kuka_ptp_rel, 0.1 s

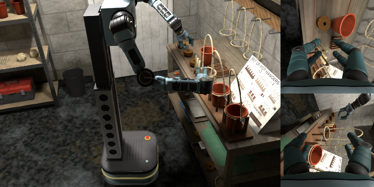R joints 21 31 -15 68 102 -88 -85, 475 -177 1012, -3 92 -38, 18 38 91, 100, tips 19 -58 131, 19 58 131, -19 58 131, -19 -58 131. L joints 57 69 -93 115 30 -60 -91, 464 324 964, 47 18 -87, 81 31 50, 30, tips 19 23 131, 19 -23 131, -19 -23 131, -19 23 131. Torso joints 877. Base. Camera 256 -1570 1931, -7 81 -59, 100 4 -7

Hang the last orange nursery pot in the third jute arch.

R: PTP_REL {A1 0.00, A2 -0.02, A3 -0.01, A4 -0.08, A5 -0.01, A6 0.01, A7 -0.08}
R: GRIP(100.0)
L: PTP_REL {A1 1.26, A2 -2.47, A3 -0.17, A4 -5.78, A5 2.56, A6 1.35, A7 -2.13}
L: GRIP(30.7)
